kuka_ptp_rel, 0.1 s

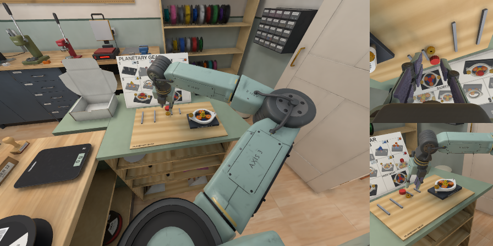R joints 66 108 -79 113 -90 78 77, 759 -57 104, 43 -5 -90, 41 90 15, 36. Torso joints 618. Camera 235 -20 491, 69 -18 -70, -25 -97 0

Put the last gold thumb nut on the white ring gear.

PTP_REL {A1 0.03, A2 -0.03, A3 0.04, A4 -0.03, A5 0.10, A6 -0.04, A7 -6.24}
